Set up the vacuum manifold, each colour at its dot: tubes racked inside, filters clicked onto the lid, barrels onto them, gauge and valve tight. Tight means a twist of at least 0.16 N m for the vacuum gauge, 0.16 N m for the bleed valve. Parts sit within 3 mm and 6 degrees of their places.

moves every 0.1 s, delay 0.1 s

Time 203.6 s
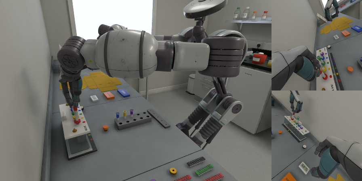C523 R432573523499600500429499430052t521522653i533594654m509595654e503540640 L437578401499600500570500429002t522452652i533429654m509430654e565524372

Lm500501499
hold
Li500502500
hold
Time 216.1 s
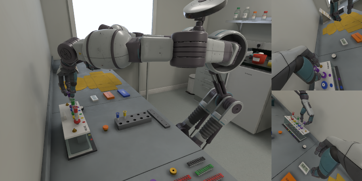C523 R432573522500600500429499430052t521522653i533594654m509595654e503540640 L419582434500600495576497435021t521463653i533421654m509421654e545522387

L500494499
L500495500502500500500
L500494500
L500494499502500500500
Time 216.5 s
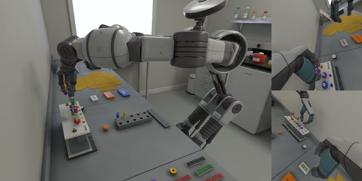C523 R432573522500600500429499430052t521522653i533594654m509595654e503540640 L419580434500600497576498435021t521463653i533421654m509421654e545522386

L500494499
L500496499501500500500
L500497500
hold
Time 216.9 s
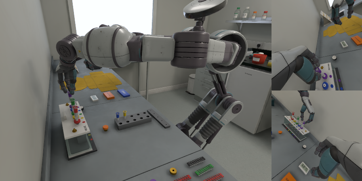C523 R432573522500600500429499430052t521522653i533594654m509595654e503540640 L420578434500600499576500435021t521463653i533421654m509421654e546522386

hold
hold
Lt500497500i500502500m501503500
Lt500495500i500504500m501504500
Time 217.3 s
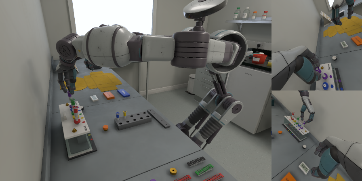C523 R432573522500600500429499430052t521522653i533594654m509595654e503540640 L420578434500600499576500435021t521462653i533421654m509421654e546522386

Lm500504500
Lt500495500i500504500m500504500
Lt500496500i500504500m500504500
Li500504500m500504500
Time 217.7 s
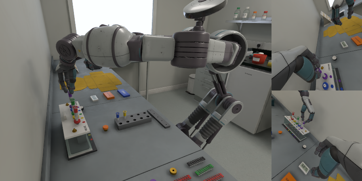C523 R432573522500600500429499430052t521522653i533594654m509595654e503540640 L420578434500600499576500435010t521457653i533426654m509426654e546522386

Lt500499500i500499500m499500500
Lt501494498i500501499m500502499
hold
Li500503499
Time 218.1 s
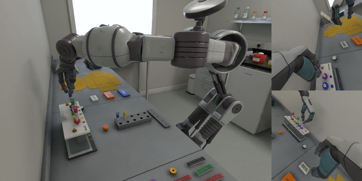C523 R432573522500600500429499430052t521522653i533594654m509595654e503540640 L420578434500600499576500435005t522453653i534427654m509429654e546522386

Li500502500
hold
hold
hold
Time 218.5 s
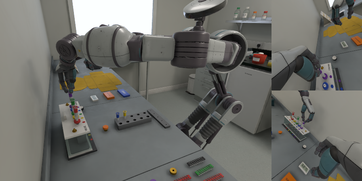C523 R432573522500600500429499430052t521522653i533594654m509595654e503540640 L420578434500600499576500435002t522452652i534429654m509429654e546522386

hold
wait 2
L501501498502500502500
L503501496504500504500
L503505495e509503492
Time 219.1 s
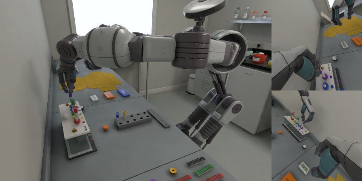C523 R431573523500600500429499430052t521522653i533594654m509595654e503540640 L420578434498600501576502435002t522451652i534429654m509429654e546522385

L502508497
L500508499
L500507500500500500500
hold
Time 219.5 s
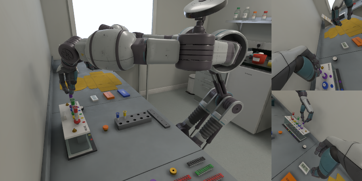C523 R432572523499600500429499430052t521522653i533594654m509595654e503540640 L421579433496600503576505435002t522451652i534429654m509429653e549523383

hold
L499510499
L499515499
L499519499
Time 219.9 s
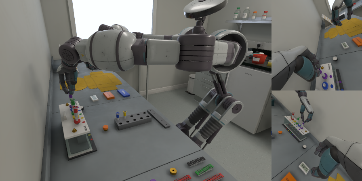C523 R432572522499600500429499430052t521522653i533594654m509595654e503540640 L420579433495600503576506435002t522451652i534429654m509429653e549524383

L499520498
L499523498
L499525498
hold
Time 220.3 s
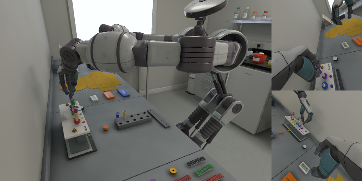C523 R432572523499600500429499430052t521522653i533594654m509595654e503540640 L420580433494600504576507435003t522453652i534429653m509430652e549525383

hold
L499518499
L500511499
L500505500e498494502
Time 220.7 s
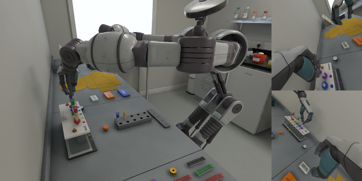C523 R432572523499600500429499430052t521522653i533594654m509595654e503540640 L420580433494600504576507435004t522454652i534429654m509430652e549525382

L500500500e498494502
L500499501
hold
hold
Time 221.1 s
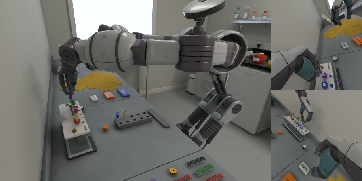C523 R431573522500600500429499430052t521522653i533594654m509595654e503541640 L420579433495600503576505435002t522451652i534429654m509429654e549524383

hold
L500500500
L499499500
Lt500498500
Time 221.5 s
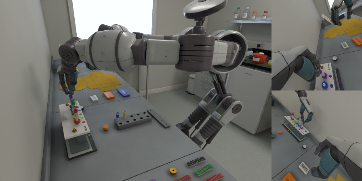C523 R432572522499600500429499430052t521522653i533594654m509595654e503540640 L420579433496600503576505435002t522451652i534429654m509429654e549523383

Lt500497499m500502499
Lt500497499i499501499
Lt500496499i499502500m499502500
Lm499502499
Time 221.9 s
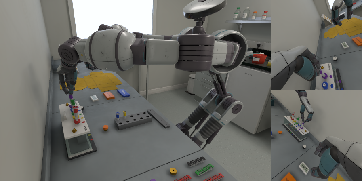C523 R432573522499600500429499430052t521522653i533594654m509595654e503540640 L420579433496600503576505435000t522448651i533430653m509431653e549523383

Lt500502500i500499500m500498500
Lt499511502i501493501m500492501
Lt499517502i501490501m501489502
Li501491501m500491501
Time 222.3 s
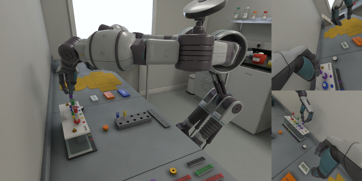C523 R432573522500600500429499430052t521522653i533594654m509595654e503540640 L420579433496600503576505435005t522452652i533427654m509427654e549523383

Li500495500
Lm500498500
hold
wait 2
L500496500
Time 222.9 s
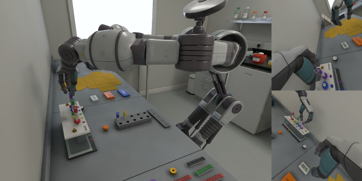C523 R432573522500600500429499430052t521522653i533594654m509595654e503540640 L420579433496600503576505435023t521464653i534420654m509420654e549523383

L502490500
L507482501
L515480503
L528494505e522492485
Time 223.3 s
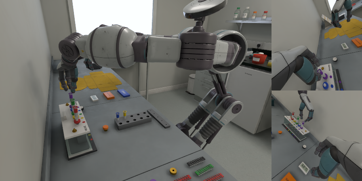C523 R431573522500600500429499430052t521522653i533594654m509595654e503540640 L422574433496600503576505435024t521464653i534420654m509420654e550522382

L540514507e529498479
L545525507e535504476
L545527507e533507478
L545527508501499499500e532509480
